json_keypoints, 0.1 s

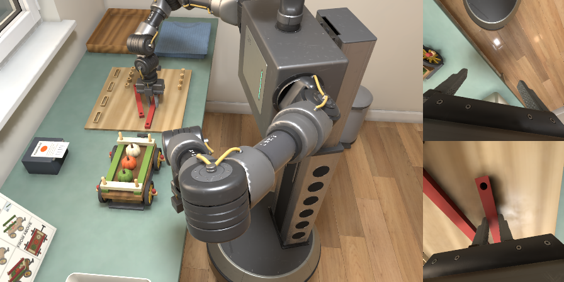R 447 -384 788, 0 0 -100, -97 24 0, 21. L 364 299 940, 0 0 -100, -41 91 0, 110. Base. Camera 394 807 1761, -12 -68 -72, -99 17 0
{"right": {"points": [446.5, -384.0, 907.9, 466.5, -388.6, 787.9, 426.9, -378.9, 787.9]}, "left": {"points": [364.0, 299.0, 1059.9, 337.9, 358.0, 939.6, 390.7, 239.2, 940.1]}, "base": [0.0, 0.0, 0.000]}

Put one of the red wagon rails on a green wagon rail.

{"right": {"points": [446.8, -375.4, 945.3, 457.0, -377.4, 825.4, 437.6, -372.6, 825.3]}, "left": {"points": [364.0, 299.0, 1059.9, 337.9, 358.0, 939.7, 390.7, 239.2, 940.2]}}
